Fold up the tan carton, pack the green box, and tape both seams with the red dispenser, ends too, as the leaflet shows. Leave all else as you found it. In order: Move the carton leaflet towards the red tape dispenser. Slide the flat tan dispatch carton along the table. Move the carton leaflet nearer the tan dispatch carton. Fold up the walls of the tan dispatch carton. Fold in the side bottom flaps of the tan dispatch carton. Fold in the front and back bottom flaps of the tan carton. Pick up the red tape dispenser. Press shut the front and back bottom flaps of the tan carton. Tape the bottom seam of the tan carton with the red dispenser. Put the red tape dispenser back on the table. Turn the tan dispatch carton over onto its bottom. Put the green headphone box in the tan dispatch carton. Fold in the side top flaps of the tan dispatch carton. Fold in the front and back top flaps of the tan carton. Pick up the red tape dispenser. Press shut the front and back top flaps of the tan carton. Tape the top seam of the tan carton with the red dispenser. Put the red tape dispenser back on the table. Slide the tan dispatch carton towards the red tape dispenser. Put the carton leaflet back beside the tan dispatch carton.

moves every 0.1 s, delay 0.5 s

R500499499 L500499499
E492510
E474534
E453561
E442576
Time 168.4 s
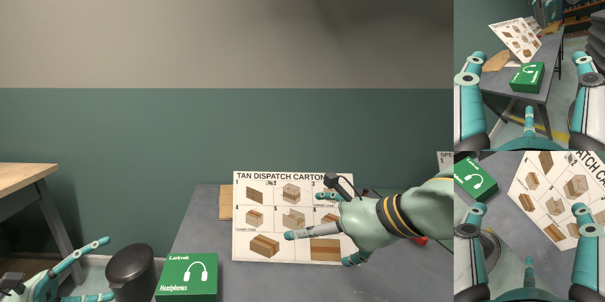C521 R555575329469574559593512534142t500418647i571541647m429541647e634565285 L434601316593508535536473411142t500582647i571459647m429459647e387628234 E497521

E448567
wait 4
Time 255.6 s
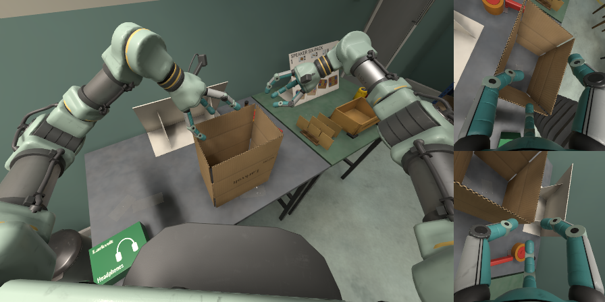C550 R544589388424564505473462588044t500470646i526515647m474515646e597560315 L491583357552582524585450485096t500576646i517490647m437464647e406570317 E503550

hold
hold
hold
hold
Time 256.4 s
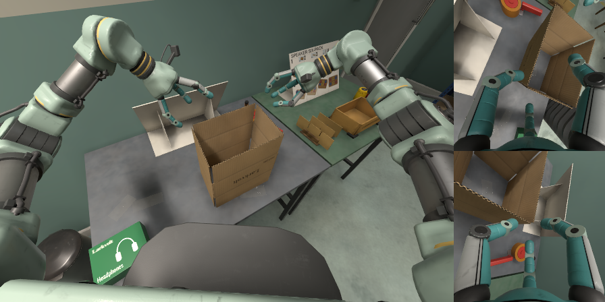C550 R544588388424564505473462588044t500470646i526515647m474515646e597560315 L474582369552582524585450484096t500576646i517490647m437464647e399568312 E503550

hold
R498515497500498500500 L504515495500499500500
R496531495500497500500 L508532493500497500500
R491542493500497500500 L513543495
R486537491 L518538502499498501500
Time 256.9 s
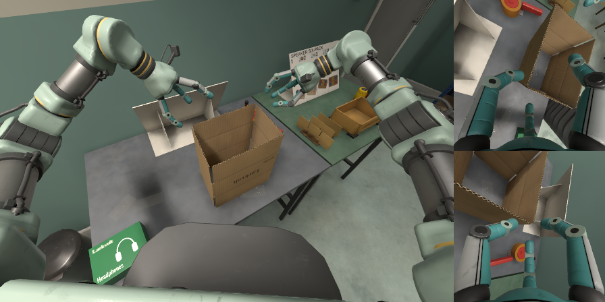C550 R544588388424564505473462588044t500470646i526515647m474515646e597560315 L474582369552582524585450484096t500576646i517490647m437464647e399568312 E503550

R475524486 L527526510499499503500
R467512480 L537515515498500505500
R466511473 L541512516497500508500
R472517468t500499501 L540516514495500511500m502501501
R480524467 L536524513494500514500m508506503e552491524
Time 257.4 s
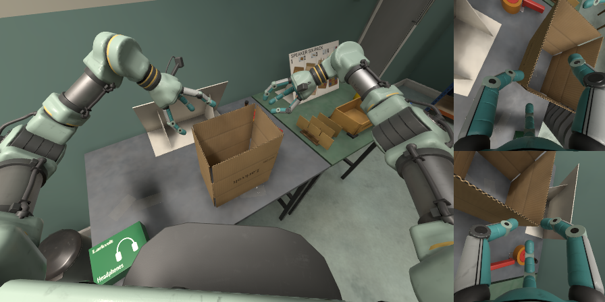C550 R543597387424564503471462588044t500470646i526515647m474515647e596565315 L476591368551582525586450486096t500576646i517490647m437464647e399574311 E503550

R488529470t500495503 L532528512493499516500m513510504
R496530475t500492503 L526532510492499517500m514512505
R502528480t500491503 L521531508493499519500m512512504
R505520487t500490503 L515528504496499520500m510510503
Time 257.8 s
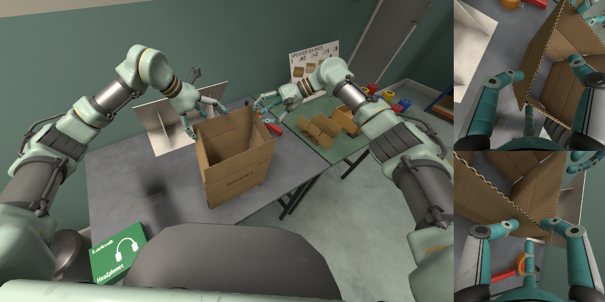C550 R533604382424565503471462587043t500472645i526515647m474515647e598572312 L487599372547585523588455488100t500576646i517490647m433460645e409575317 E503550

R505512493t500490503 L512525501501498521500t500499500m508508502
R505505498t500490503 L509522499505498522500e539487506
R504503500t500491502 L507521498507498521500e537486505
L504514498505499514500e526490503
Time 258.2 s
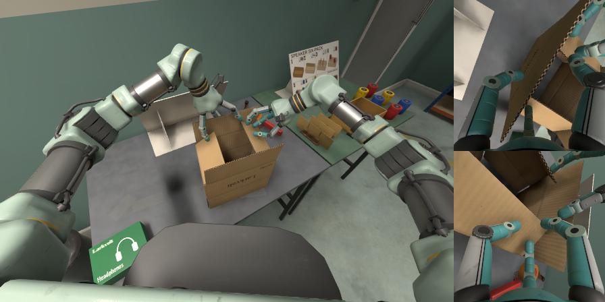C550 R528612372424564503471461587041t500475645i526515647m474515647e603580307 L497608376530594514595471491098t500576646i517490647m435460646e427570325 E503550

L502507499503499507500t500501500e513496500
R501499499 L499502499t500504500
Rt500500499 Lt500506500
Rt500505499 Lt500507499
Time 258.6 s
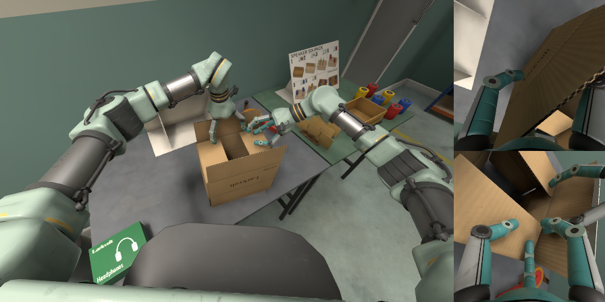C550 R529617369423564503471461588044t500470647i526515647m474515647e605583304 L501618377505599511600496493092t500575646i517490647m441468648e442565329 E503550

Rt500506499 Lt500509497
Rt500505499 Lt500508496
R499498500
hold
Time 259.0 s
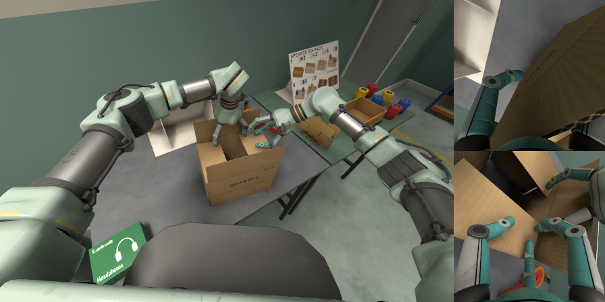C550 R530618369423564502471462588048t500464648i526515647m474515647e605584304 L502621377492599515599509494090t500575647i517490647m443469648e448562329 E503550

hold
R499499500
hold
hold
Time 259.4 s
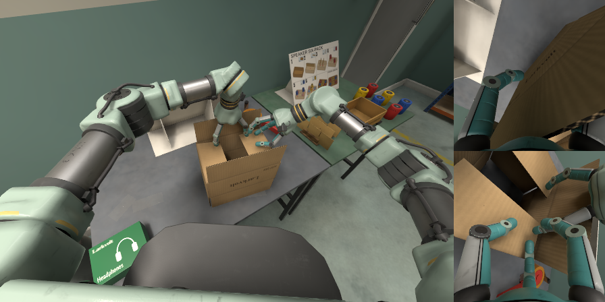C550 R530618369423564502471462588045t500469647i526515647m474515647e605583304 L502621377492599515599509495095t500584645i517490647m443470648e448561329 E503550

hold
R520493487500508500500
R541487478500515500500
R556482479500515500500
R554480489
R545483493
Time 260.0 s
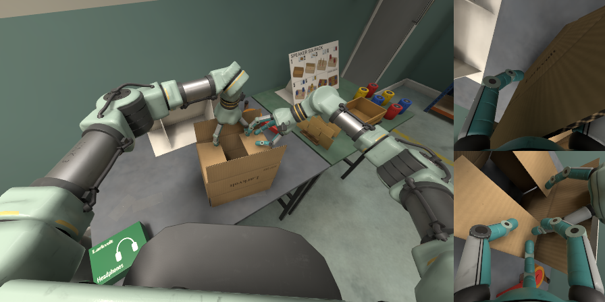C550 R530618370423564502471462588044t500470647i526515647m474515647e605583304 L502621377492599515599509495097t500586643i517490647m443470648e448561329 E503550

R536485488
R526487473
R520489459
R517490451500500500500
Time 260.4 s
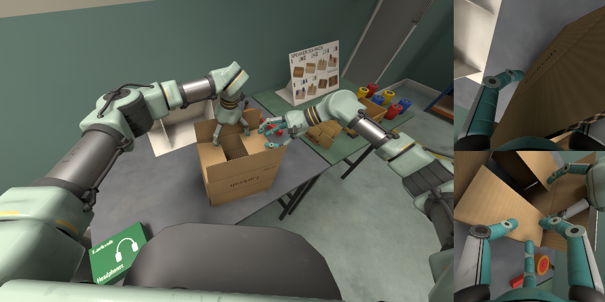C550 R541615365425565512482462591044t500470647i526515647m474515647e618582294 L502621377492599515599509495097t500586643i517490647m443470648e448561329 E503550

R515490449
R511490450
R506490452
R491490457
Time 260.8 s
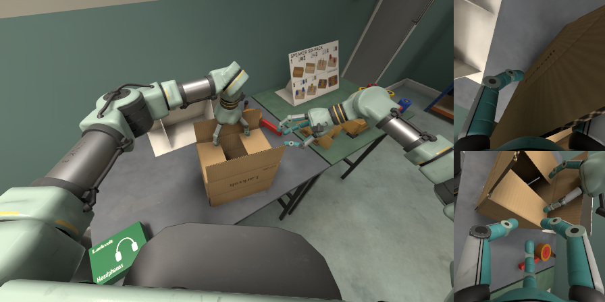C550 R555610361425564514484462591044t500470647i526515647m474515647e626578287 L502621377492599515599509494097t500587643i517490647m444471648e447562329 E503550

R475490464
R460492471500501502500
R453493478501504504500
R450496483502507507500e495509506
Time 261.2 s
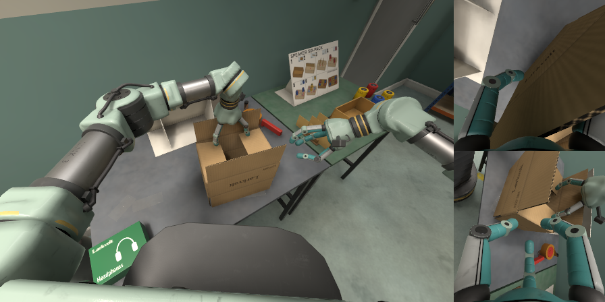C550 R561607345425564514484461591044t500470647i526515647m474515647e636575273 L501621378492598515599509495097t500587643i517490647m444470648e447562330 E503550

R449497486502508508500
R448498487503509509500
R447498487503509509500
R447499487503509510500
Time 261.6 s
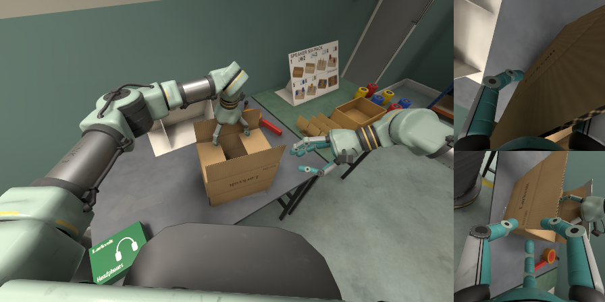C550 R555604332425564515485461591044t500470647i526515647m474515647e640572266 L501621378492598515599509495097t500587643i517490647m444470648e447562330 E503550

R449498490503509509500
R461496504502506507500
R474495519
R485495531
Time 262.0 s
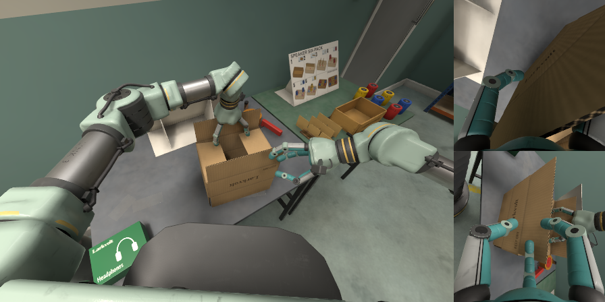C550 R538603327421557523496458591044t500470647i526515647m474515647e638576269 L502621378492599515599509495097t500587643i517490647m444471648e447562330 E503550

R489498532
R493507529
R496516524m498504501
R498522517502498497500m495505502
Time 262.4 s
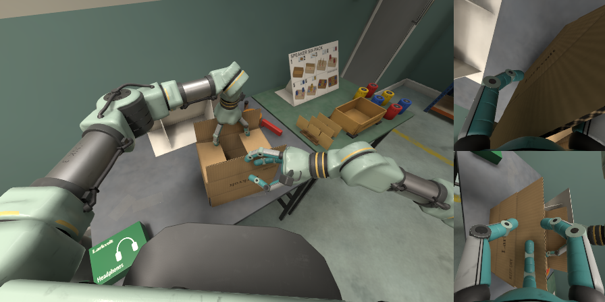C550 R521602324418548532510456589044t500470647i526515647m474515647e631587275 L502621378492599515599509495097t500587643i517490647m444471648e447562330 E503550

R499522510504495495500m493506503 Lt500482506i498501499
R499519503507491491500m490506503 Lt500474507i496501497
R499516499510487488500m488505503 Lt500471507i493502496
R498513496511485486500m487504503 L499501498t500478504i491503495
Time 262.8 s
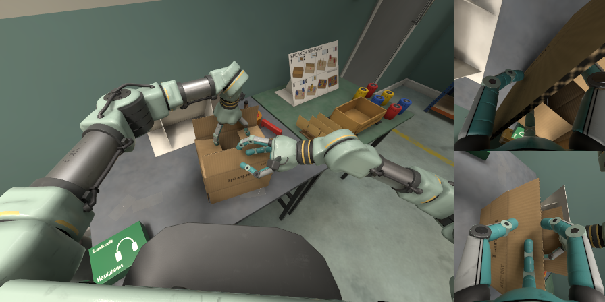C550 R516602334418547533511456589041t500470647i526515647m478512645e625588282 L502621378492598516599509495095t500587643i517490647m446471649e447562330 E503550

R498511494511484486500m486504503 Lt500496501i488504495
R498511493511484486500m486503503 Lt500515497i487505494
R497511492511483486500m487502502
R496512492511483486500m487501502
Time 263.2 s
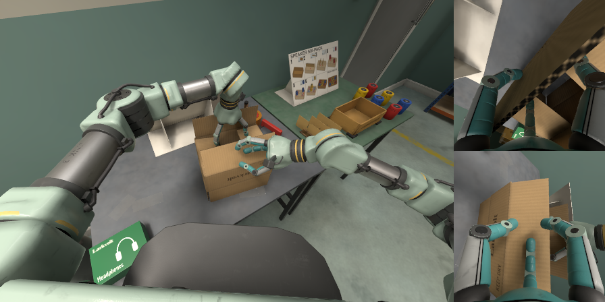C550 R516608339419549532505452587040t500470647i526515647m481515645e623590284 L502621378492598516599509495089t500576647i520489648m447471649e447562330 E503550

R496513493510484486500m486500502
R496519496508488489500m486500503
R497524498504492493500m486500503 L499497497499502499500
R497522499 L498483501496509498500
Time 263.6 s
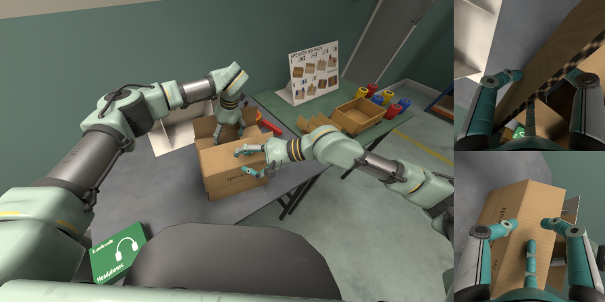C550 R516612337423558526482441578043t500470647i526515647m477518646e622587287 L502621378492598516599509495079t500561650i518489646m445472649e448562330 E503550

Rm483499504 L497467504491516496500t500506498i499501501
Rm483499504 L500453506488514495500t500510496i500502501
Rm483497505 L504452502487508494500t500509497i502503502
Rm484494504 L511465486491503496500t500499500i500504501
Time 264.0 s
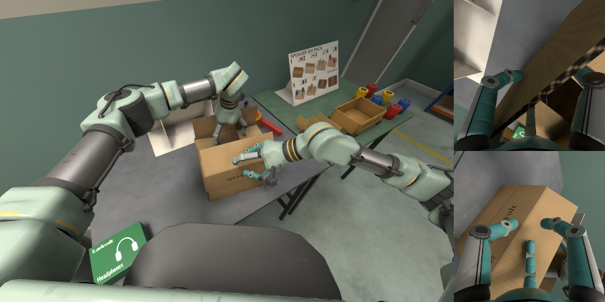C550 R516615334428566521459435564044t500470647i526515647m476517645e620585291 L501621378492598516599509495088t500574647i517490646m445472649e448562330 E503550

Rm485492504 L516483470t500494502i497505499
Rm485490503 L516498461i493506496
Rm484490503 L513506462t500496501i490507495
Rm482490503 L511513467497500499500t500498501i488510495
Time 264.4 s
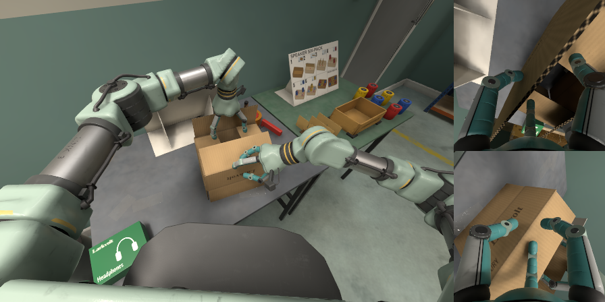C550 R516619335429567521456434561046t500470647i526515647m476523646e620586290 L501613380496600508598505481091t500579646i517489647m445472649e448555330 E503550

Rm481491504 L509518472495500498500e498522499
Rm479491504 L507523479494500498500
Rm478491504 L505527484494500498500t500501500
Rm475493504 L503531490494500498500i493507498m494503500
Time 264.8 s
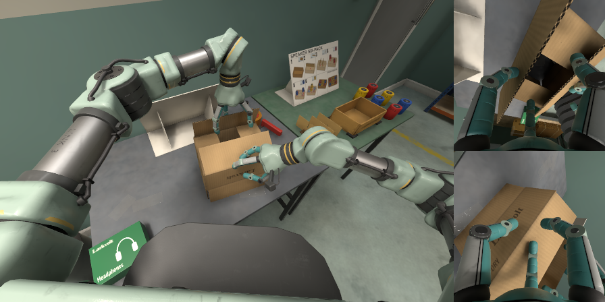C550 R516619334429567521456434561045t500470647i526515647m477522646e620586290 L506605373499600501598501478097t500578646i525485651m445472649e449550330 E503550

R499506500m473496504 L500529494494500498500i501503501m491505500
R504494500m472499505 L497510495t500499500i509497503m489506499
R509480500m471502505 L493491493i500503501m494504500
R514467501m470503504 L490476494m494503500
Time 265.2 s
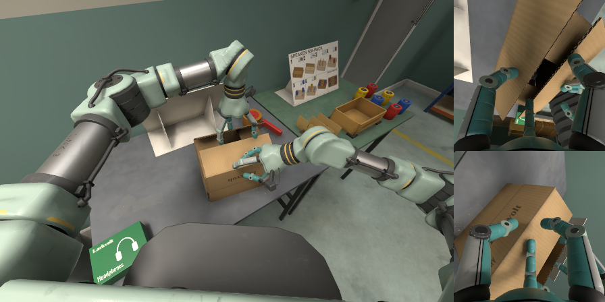C550 R516618334429567521456434561041t500470647i526515647m480515645e620586290 L509609365501600498598499479093t500576647i523485650m449469649e447555331 E503550

R516459499m479505502 L488464494
R516455496m490505500 L488457493t500502500
R515454494m512505499 L487454493t500504499i495504497
R515455494m520503498 L488453494t500503500i495503498e494473499
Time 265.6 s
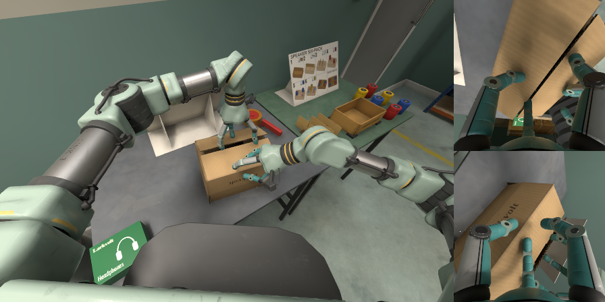C550 R516618334429567520456435562040t500470647i526515647m478507645e620586291 L510614363502600494597497478084t500577647i514492645m451469649e449559331 E503550

R514458496m519500498 L489456495t500499500i497502498
R510470498m512501498 L492470497t500497501i498501499
R504485499 Lt500497500
Rm503501499 L498496499t500498500
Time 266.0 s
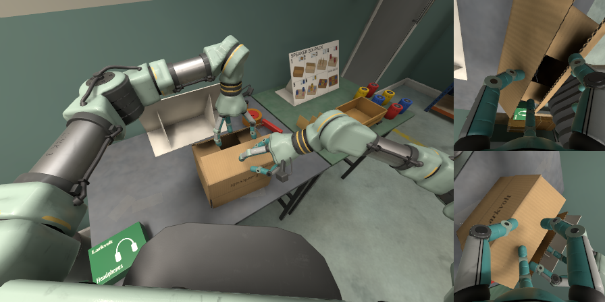C551 R521605333429568519456436563058t500470647i526515647m451511649e624576289 L506604360502600492597496478088t500577646i516492647m446472649e444552329 E503550

hold
hold
hold
hold
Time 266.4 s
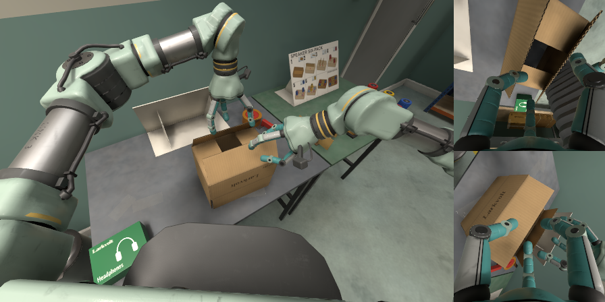C550 R527592332429568519456436563046t500470647i526515647m471514647e628567289 L503590359503600492598496478085t500578646i512495645m446472649e441543330 E503550

L498499499
R498499499 L497499499
hold
hold
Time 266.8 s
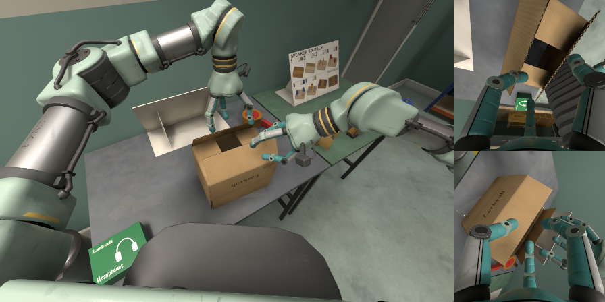C550 R527591332429568519455436563045t500470647i526515647m473515646e629566288 L503589359503600492598496478083t500576646i511496645m446472649e441542329 E503550

hold
R499499498
hold
R499497498t500491500i508505500m493504500 L493498494501496494500t500486500i535478503m501497498
R498492499t500483500i515509500m486508500 L483497487502490483500t500488500i544473502m499496498
